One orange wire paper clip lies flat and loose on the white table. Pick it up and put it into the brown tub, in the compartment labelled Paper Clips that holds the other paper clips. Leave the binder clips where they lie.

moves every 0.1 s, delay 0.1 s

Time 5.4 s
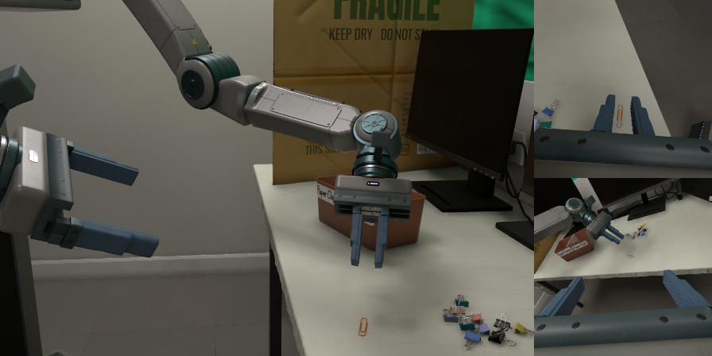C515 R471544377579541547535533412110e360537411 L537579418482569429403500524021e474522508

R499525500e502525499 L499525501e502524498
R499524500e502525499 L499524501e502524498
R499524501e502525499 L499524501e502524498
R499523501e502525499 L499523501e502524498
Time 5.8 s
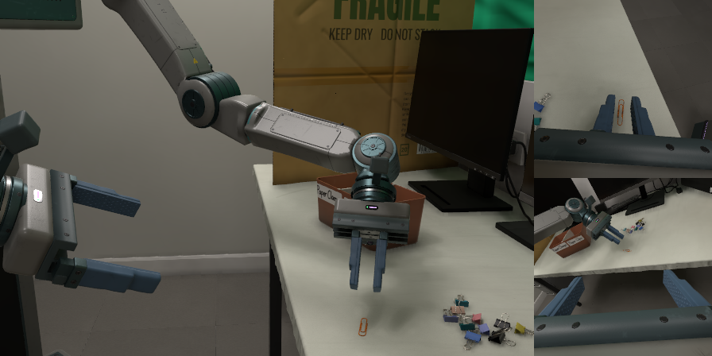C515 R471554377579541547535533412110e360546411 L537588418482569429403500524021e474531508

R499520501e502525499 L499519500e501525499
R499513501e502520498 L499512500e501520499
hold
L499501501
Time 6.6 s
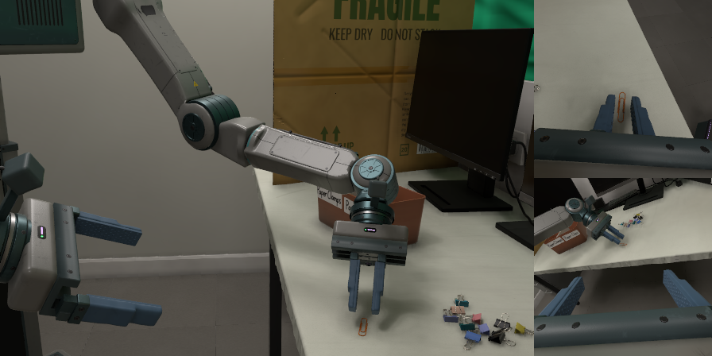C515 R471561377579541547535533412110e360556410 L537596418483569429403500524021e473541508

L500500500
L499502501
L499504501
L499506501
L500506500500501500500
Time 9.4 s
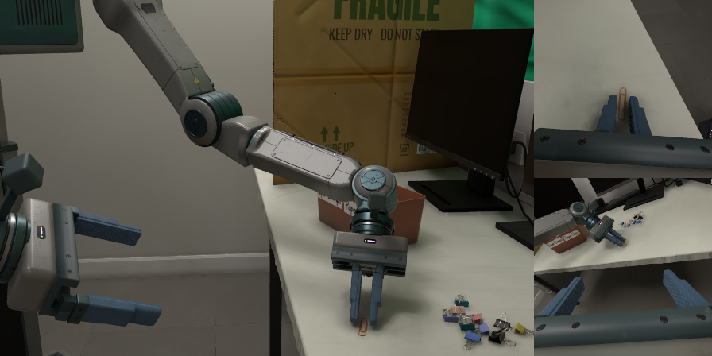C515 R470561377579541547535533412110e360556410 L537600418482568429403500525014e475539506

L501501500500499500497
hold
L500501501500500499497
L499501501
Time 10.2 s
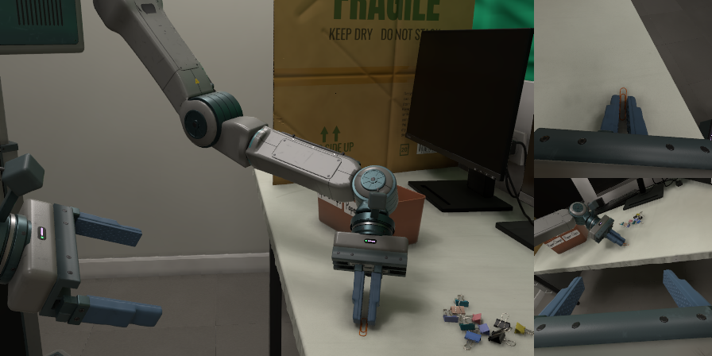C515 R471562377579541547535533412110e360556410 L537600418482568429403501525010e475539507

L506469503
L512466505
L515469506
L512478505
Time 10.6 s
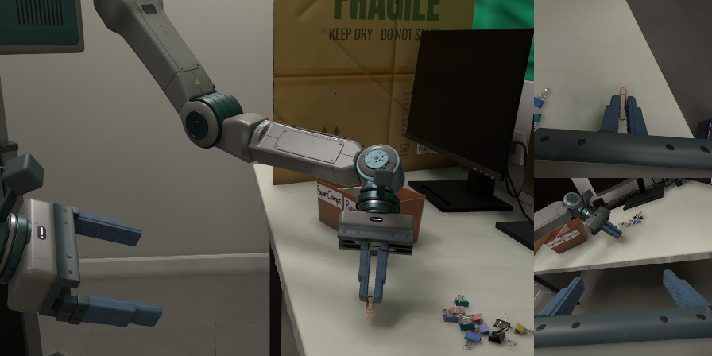C515 R470561377579541547535533412110e360556410 L540590419483568429403501525010e475540508

hold
hold
hold
hold
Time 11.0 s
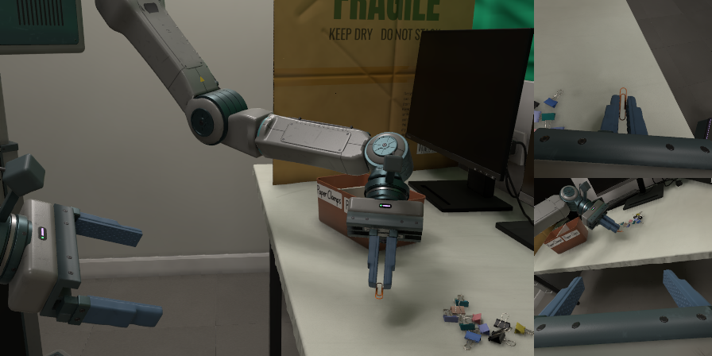C515 R471562377579541547535533412110e360556410 L542587420482568429403501525010e477538509

hold
L502489509500497500500
L504480519500494501500
L507471534500490501500
L509468545500489501500
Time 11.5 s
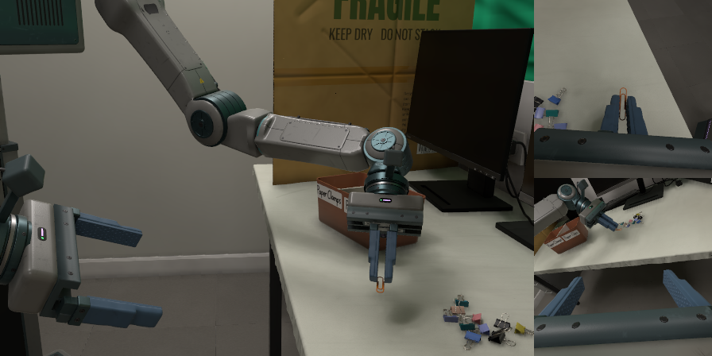C515 R471562377579541547535533412110e360556410 L543584422484569429402500522010e476540512

L511469553500488500500
L511472557500488500500
L512477559500489500500
L512480560501489501500
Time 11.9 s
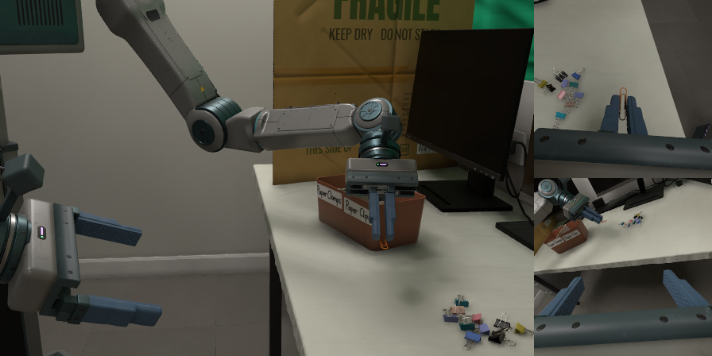C515 R471562377579541547535533412110e360556410 L548573441496569428400500506010e475546533

L512482562503489501500
L512484563506489500500
L512486564509490500500
L513489564511489501500
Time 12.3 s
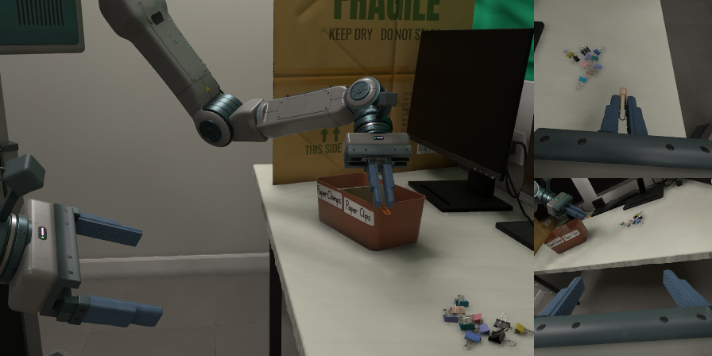C515 R471562377579541547535533412110e360556410 L552568460504571430400500495010e476546548

L513492564514489502500
L512496564516488503500
L512501560518489504500
L510508555518489504500
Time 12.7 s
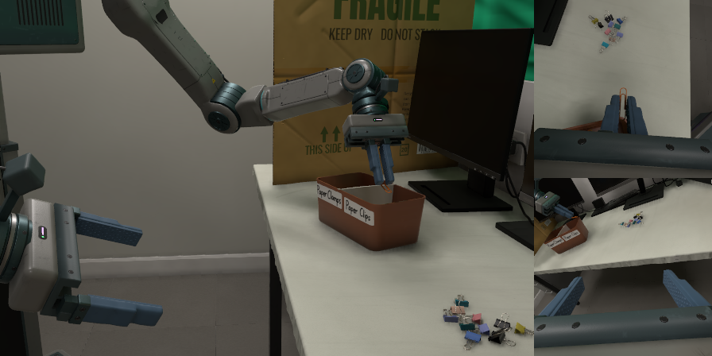C515 R471562377579541547535533412110e360556410 L557565482511581442402500481010e478541564

L509520545517490505500
L508532535516491504500
L506540522512494503500
L504543511507498502500
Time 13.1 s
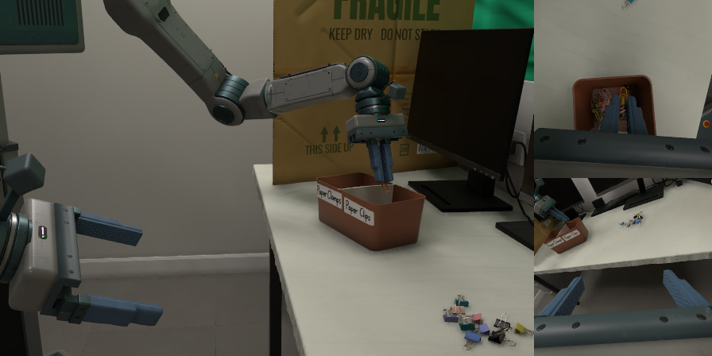C515 R471562377579541546535533412110e360556410 L560571498512591461405499469010e480538569

L502539503
L501533499
L500524499
L500517498
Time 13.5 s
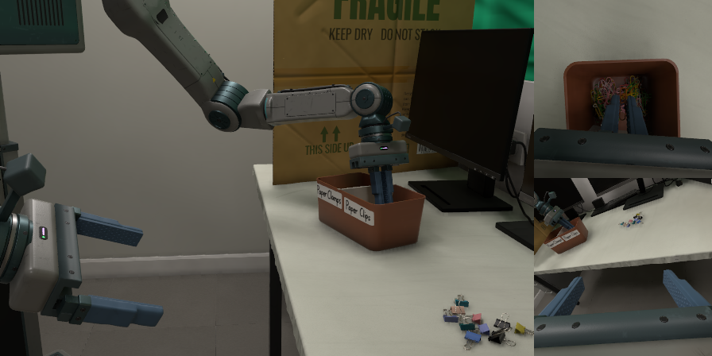C515 R471562377579541546535533412110e360556410 L562585501511594467405499468010e478541564

L499509499
L499503499
hold
L499499500501499500500
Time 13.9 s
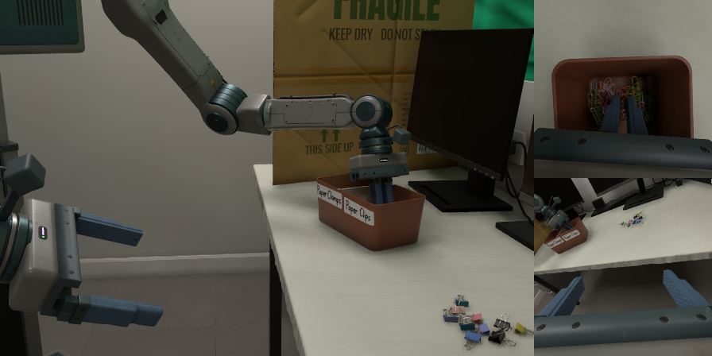C515 R471562377579541546535533412110e360556410 L562590501511594467405500468010e477542563

hold
hold
hold
L499498500500500500511
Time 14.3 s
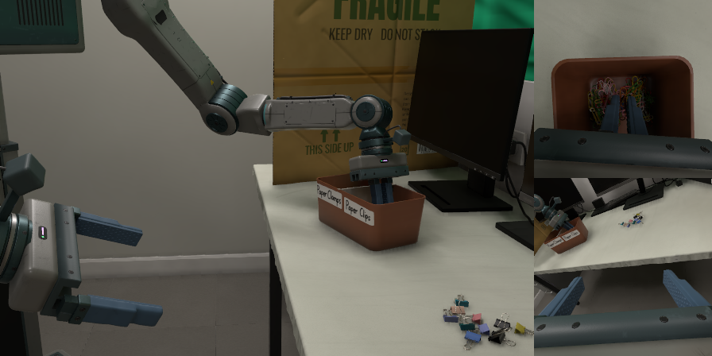C515 R471562377579541546535533412110e360556410 L562590501511594468406500467010e477542562

hold
hold
hold
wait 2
L498494501
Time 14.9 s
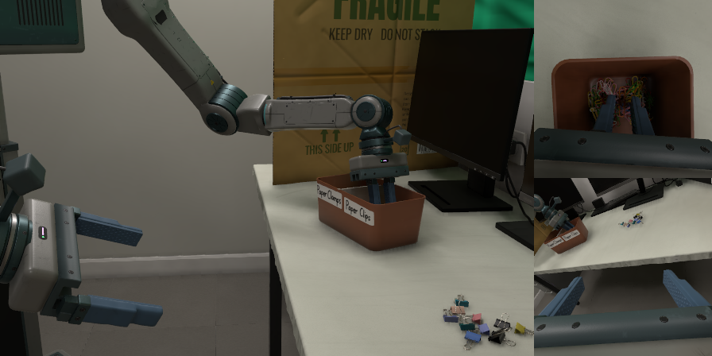C515 R471562377579541546535533412110e360556410 L562590500511594468406500467021e477542562

L498485502
L497471504
L496456506
L494445509498500499516
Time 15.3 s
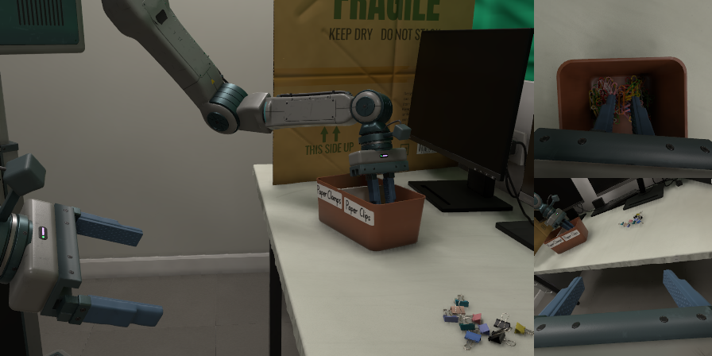C515 R471562377579541547535533412110e360556410 L562586501511594468406500467021e477542564

L492441511495500498500
L488441513491500497539
L482443516487501496500
L479449516486501496500
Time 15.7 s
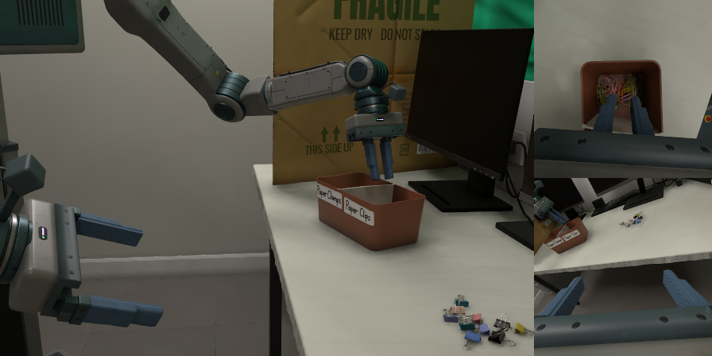C515 R471562377579541547535533412110e360556410 L560568504513592464406500466021e480535575

L477459515489501497500
L480473510493500498500
L487485505
hold
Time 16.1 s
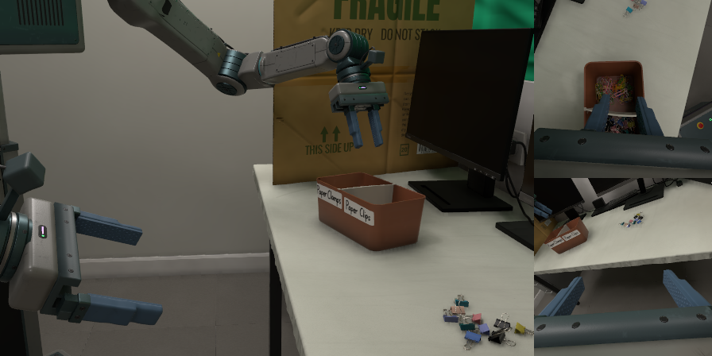C515 R471561377579541546535533412110e360556410 L553553510517586452406500467047e479521597

hold
hold
hold
hold
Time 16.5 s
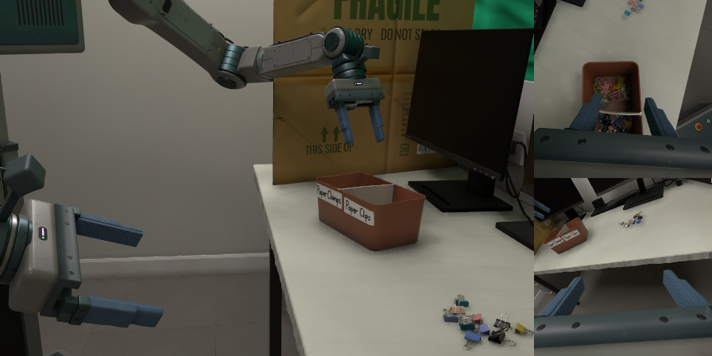C515 R471562377579541547535533412110e360556410 L552552510517586451406500467060e478519599

hold
hold
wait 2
L499498499
hold
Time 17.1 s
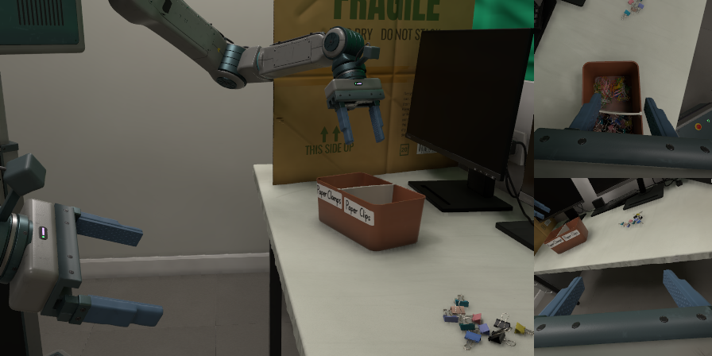C515 R471562377579541547535533412110e360556410 L552552510517586451406500467060e478519599

L498498499
hold
hold
hold
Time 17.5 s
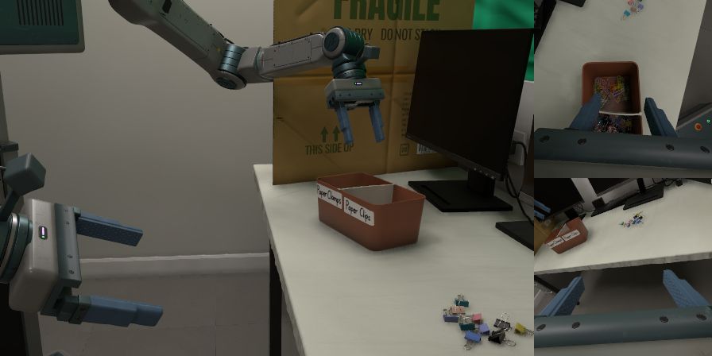C515 R471562377579541546535533412110e360556410 L552552510517586451406500467060e478519599

hold
hold
hold
hold
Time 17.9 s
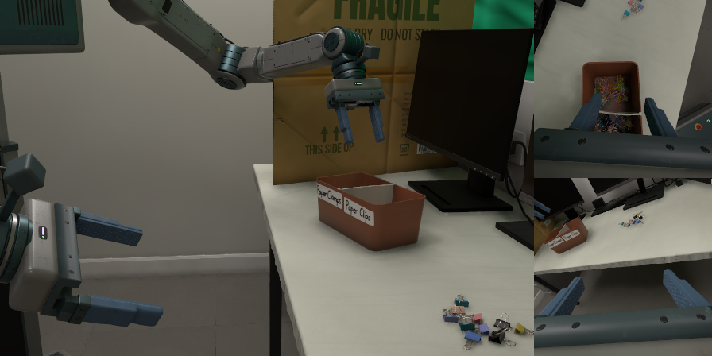C515 R471562377579541546535533412110e360556410 L552552510517586451406500467060e478519599

done
